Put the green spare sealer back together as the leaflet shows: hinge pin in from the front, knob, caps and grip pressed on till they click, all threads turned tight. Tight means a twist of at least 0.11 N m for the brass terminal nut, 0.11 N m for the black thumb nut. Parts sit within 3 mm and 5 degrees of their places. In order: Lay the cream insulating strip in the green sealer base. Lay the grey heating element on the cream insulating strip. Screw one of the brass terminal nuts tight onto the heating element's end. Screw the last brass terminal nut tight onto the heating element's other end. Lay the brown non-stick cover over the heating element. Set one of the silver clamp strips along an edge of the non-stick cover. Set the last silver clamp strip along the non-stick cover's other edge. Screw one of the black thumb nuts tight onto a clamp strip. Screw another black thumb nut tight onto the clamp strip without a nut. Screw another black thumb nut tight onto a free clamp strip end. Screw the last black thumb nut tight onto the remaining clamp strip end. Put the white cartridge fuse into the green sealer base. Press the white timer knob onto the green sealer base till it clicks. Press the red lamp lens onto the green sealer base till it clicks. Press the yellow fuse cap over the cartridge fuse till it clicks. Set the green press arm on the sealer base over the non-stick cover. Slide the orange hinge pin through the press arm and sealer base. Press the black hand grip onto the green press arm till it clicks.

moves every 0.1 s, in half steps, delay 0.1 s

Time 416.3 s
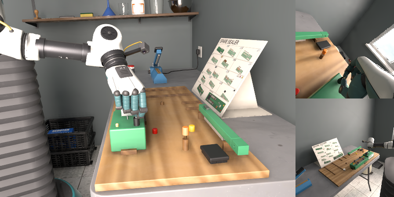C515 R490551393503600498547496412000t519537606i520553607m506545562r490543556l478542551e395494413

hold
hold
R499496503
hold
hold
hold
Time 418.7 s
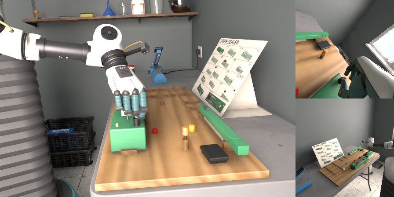C515 R490551394503600498547496412006t518532606i518562608m506543574r490540566l478539559e395494413

R498476501
hold
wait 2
Rt500499502i500501502m500501502
Rt500492509i499510510m499500511
Rt501480517i501525517m498515535
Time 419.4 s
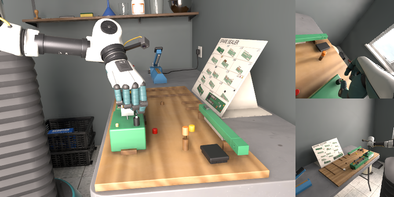C515 R490547394503600498547496412006t518531607i518563609m506543574r490540566l478539559e395492411

Rt501466516i504536514m497543548
Rt499468509i504530506m499558539
Rt498475501i505515500m502545518
Rt497488498i504507498m503526502
Rm502511499
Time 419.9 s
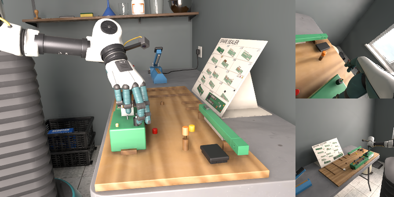C515 R490547394503600498547496412090t517493625i521602625m504595626r490540566l478539559e395492411

Ri501503499
hold
R499486506500494500500t500511501i500484501m500488500
R497470514500484500500i500485501m500488500
R498458536500470500500t500514501i500487500m500488500
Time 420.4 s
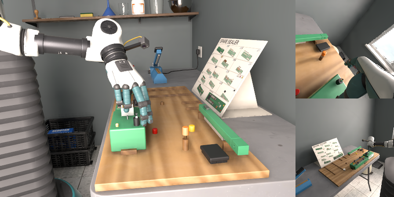C515 R490547394503600498548497412096t515490624i524602625m506604625r490540566l478539559e395491411

R500458566500456500500t499512500i500489500m500488500
R502468594500446500500t499512500i500488500m500488500
R502482608501442502500t500512500i500488500m500488500
R502494615501442502500t500511500i500490500m500488500
R501502614501442502500t500510500i500495500m500493500
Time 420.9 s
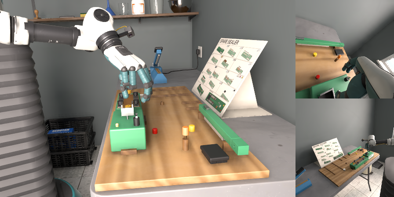C515 R490539411504600499577496437056t515510625i524580625m506583625r490540566l478539559e391485403

R501504614501440502500t500502500i500496500m500495500
R504506614500440500500t500503500m500497500
R505506616500440500500t500501500i500498500m500498500
R502506615500440500500t501506499i500496499m500496499r500500498l501500499
R502506615501440502500t500502500i500499500m500499500r500500501l501500500
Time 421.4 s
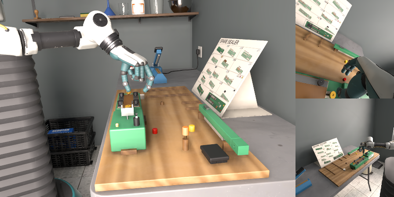C515 R490541440503600500599497483040t515519625i524573625m506574625r490540566l478539559e389497414

R501506614501440502500i500501500r500500501
R502506615500440500500r500500501l500500501
R502506615500440500500
R502506615500438500500
R501506614500438500500
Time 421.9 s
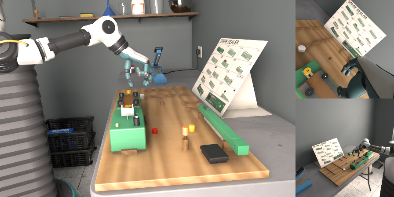C515 R491543469501600501594498535037t515520625i524573625m506573625r490540566l479539559e393508433

R501508611498440501500
R503510613498440501500
R503518613499440498500
R500526609499442498500
R499538600500442500500
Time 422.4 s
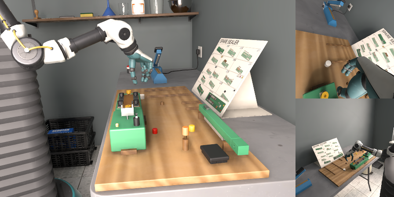C515 R491546497500600500562500578037t515520625i524573625m506573625r490540566l479539560e402511457

R500550588500444500500
R499554562499452498500
R498550536499462498500
R496534515502476499500
hold
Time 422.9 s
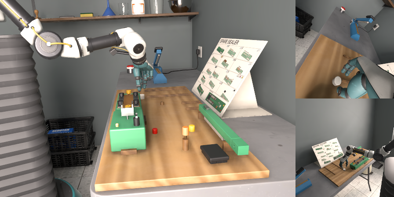C515 R491559517500600500523500597037t515520625i524573625m506573625r490540566l479539560e411505475

R498500501
hold
hold
R500500500497500499500
R500504500
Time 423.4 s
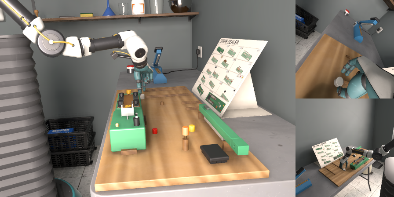C515 R491562517500600501518499598037t515520625i524573625m506573625r490540566l479539560e413504476

R500510500
R497514499
R498516501
R497516502500502500500
R498508501
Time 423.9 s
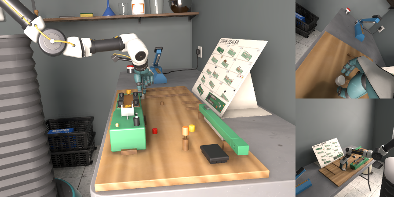C515 R491565517500600499518501598037t515520625i524573625m506573625r490540566l479539560e413503477

hold
hold
Rt500506500i500495500m500495500
hold
Rt500506500m500495500
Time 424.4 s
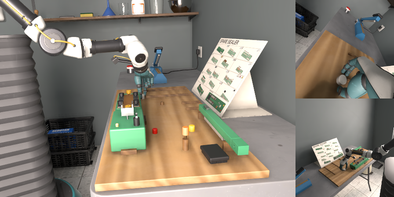C515 R491567517500600499519501598033t515523625i524571625m506571625r490540566l479539560e414503477

Rt500505500i500495500m500495500
Rt500505500i500495500m500495500
Rt500505500i500495500m500495500
Rt500500499i500501500m500497500
Rt501507498i499497499m500497499r500500499
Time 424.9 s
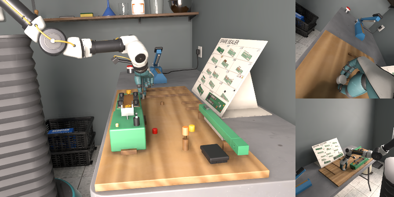C515 R491567517500600499519501598022t515528625i524566626m506565626r490540566l479539560e414503477

Rt501514496i499494498m500495497r500500497l500500497
Rt501516496i499492498m500494497l501500497
Rt501512497i499494499m500495498r500500497
Ri499493498r500500497l501501497
hold
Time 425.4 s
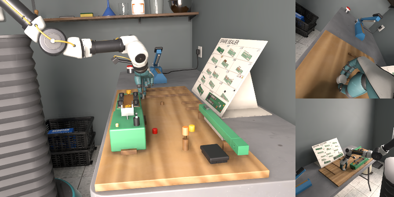C515 R491567517500600499519501598020t515530624i524566626m507564625r490540563l479539557e414503477

Rr500500497
Rt501512497m499494498r500500497l500500498
hold
R497486502t501513496r500501497l500500498
R496466501500504500500t501514496l500501498
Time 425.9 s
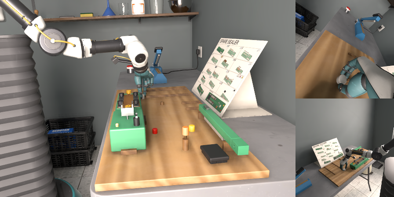C515 R491567517500600499519501598020t515529624i524565625m506564625r490540559l479540553e414503477

R493444493500516500500
R485428479500534500500i499493498r499501499
R472424459500548500500t501515496i499492498m500493497l500501499
R458428439500556500500t501517495i499491498m500492497r500501499
R448440422500562500500r500501499
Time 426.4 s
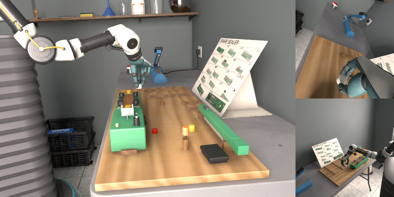C515 R489554513500600500539500592020t515530624i524566625m506564625r490541557l478541551e405510470

R443450411500566500500r500502499
R439462408500566500500
R438470407498564501500
R436476404498564501500
R438476404500564500500
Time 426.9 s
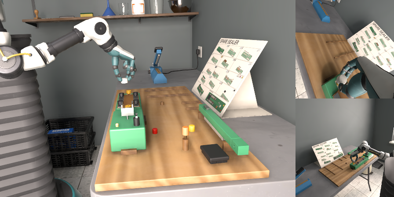C515 R474541488500600500584500553019t515530624i524565625m506564625r490543556l478542551e385517449

R438476404500564500500
R441478407500562500500
R447482417498556501500
R458484436498544501500
R474488459498530501500
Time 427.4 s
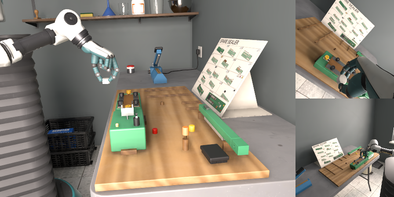C515 R460536465501600500600499504019t515530624i524565625m506564625r490543556l478542551e370509423

R490494482
R498498497
hold
hold
hold
hold
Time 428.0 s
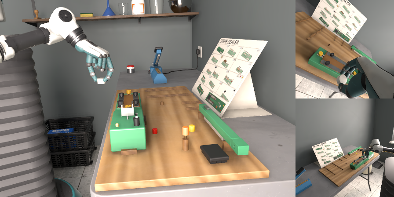C515 R457536461500600500600500495019t515530624i524565625m506564625r490543556l478542551e369505416

R502500503
Rt503516495i498491497
hold
R499498503
hold
hold
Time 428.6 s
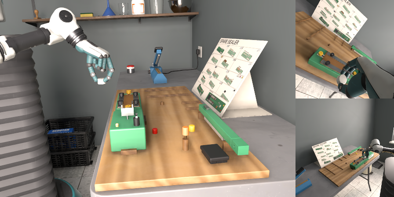C515 R458536461500600500600500495019t516530624i524565625m506563625r490543556l478542551e369505417

B500499500
B500494500
B500486500
B500478500
Rt500516495m500493497 B499471501
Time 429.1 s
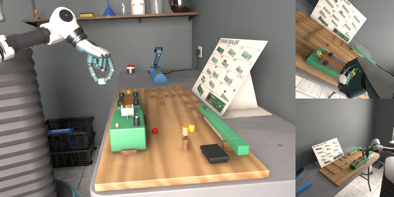C515 R459536459501600499600499495019t516530624i524565625m506563625r490543556l478542551e370505414

B499465501
B499460500
R499498503 B500456500
B500454501
B499453501
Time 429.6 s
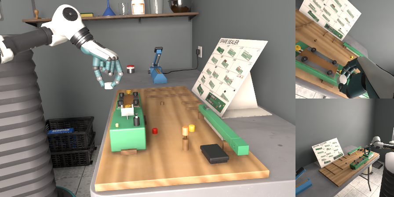C515 R468536439500600500600500495020t515530624i524565625m506564625r490543556l478542551e378505396

B499453501
B499454500
B499456500
B500461501
B500465501
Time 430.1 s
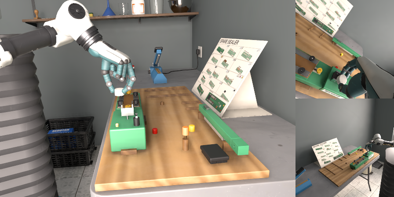C515 R478536419500600500600500496020t515530624i524565625m506564625r490543556l478542551e389505375

B499471500
B499479500
B500487500
B500494500
hold
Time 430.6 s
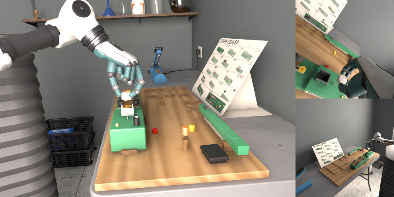C515 R484536406500600500600500496020t515530624i524565625m506564625r490543556l478542551e395506363

hold
hold
hold
R502520499
R499540498
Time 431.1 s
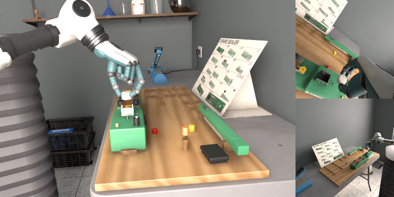C515 R484536407500600500600500496020t515530624i524565625m506564625r490543556l478542551e395505362

R497550499
R497544499500500500500
R500528500
hold
hold
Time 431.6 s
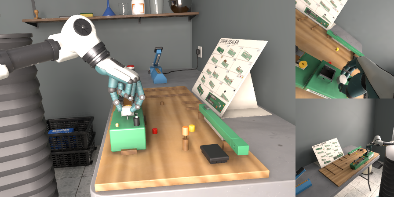C515 R484546406500600500600500496020t515530624i524565625m506564625r490543556l478542551e390509366

hold
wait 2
R498500504
R499504506
R499508506
R501510504
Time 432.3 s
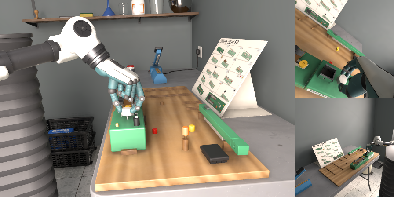C515 R484547406500600500600500496020t515530624i524565625m506564625r490543556l478542551e390509367

R499510503
R498510501
R498508501
R499504503
hold
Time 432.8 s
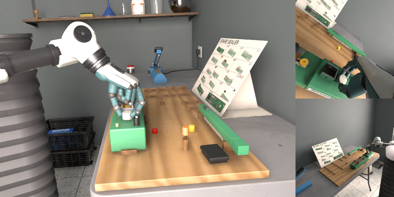C515 R483550406500600500600500496020t514530624i524565625m506563625r490543556l478542551e389510369

hold
hold
R501500502t503525491i498487496m500489495
R501504502t504529488i498484494m500487494
R501508502t504530488
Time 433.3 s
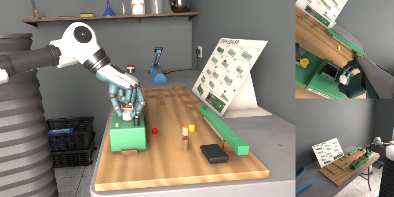C515 R484550406500600500600500496019t515530624i523565625m506563625r490543556l478542551e388511369

R499512503
R499514503
R499518503
R499520503
hold
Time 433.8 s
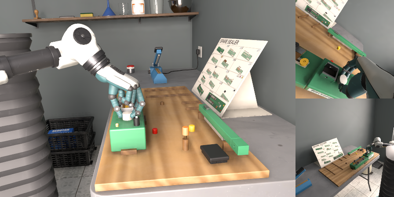C515 R484551406501600500600499496019t514529624i524564624m506563624r490543556l478542551e388511370

Rt505531488i498486496m499487495
hold
hold
R499508503
R499498503t503524492i498490497m500490496
R499496503t501508498i499496499m500496499
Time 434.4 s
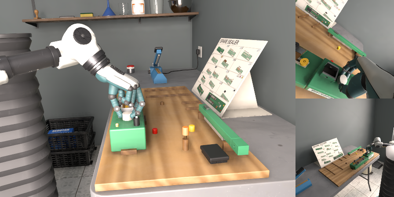C515 R484551406501600500600499496018t514530624i524564625m506563624r490543556l478542551e388511370

R499490503t500499500i500501500m500501500
R499474503500496500500t500498500
R502460503500490500500i500501500
R510456508500474500500
R521466512500458500500t501499500m500501500r500499502l500499501
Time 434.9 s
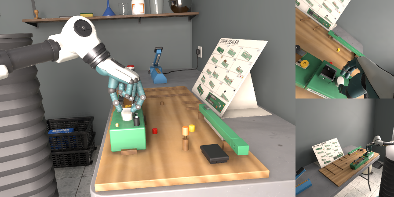C515 R484545406500600500600500501022t514527624i524565625m506564625r490543556l478542551e390509366

R534482518500446500500t501500500m500502500r500498506l501498505
R545496522501438502500r500498504l500498504
R549506525501436502500r500499507l501498504
R549512525502436499500r500499505l500499504
R545518522502436499500r500499505
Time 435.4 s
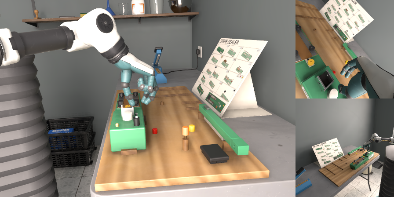C515 R493544411499600500587501549023t514527624i524566625m506566625r490541562l478539556e404498355

R544524521502436499500r500500502
R540530519502436499500r500500501l501500502
R534534518502436499500
R525538515500438500500
R518538512500440500500i500501500
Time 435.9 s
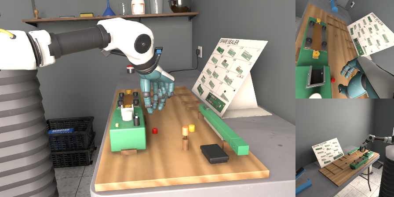C515 R503551415499600500553500585023t514527624i524566625m506566625r490540566l479539559e418501365

R510532508502452499500
R503524505502464499500
R498512501499482498500
hold
hold
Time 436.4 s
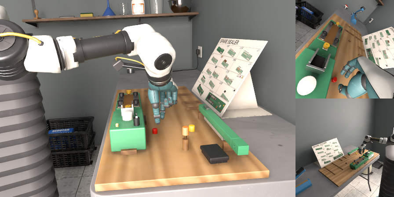C515 R505559417500600500519500598024t514527624i524566625m506566625r490540566l479539560e426504375

R498496501500500500500
hold
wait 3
R497496499
hold
hold
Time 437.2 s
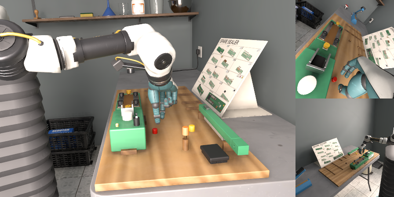C515 R505558416500600500519500598024t514527624i524566625m506566625r490540566l479539560e426503375

hold
R488514508
R480528514
R482534513
R492526506499500498500
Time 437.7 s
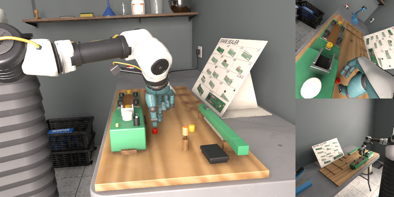C515 R503562418499600500519500598024t514527624i524566625m506566625r490540566l479539560e425505376

R497524502
R498520501
R498512501
hold
hold
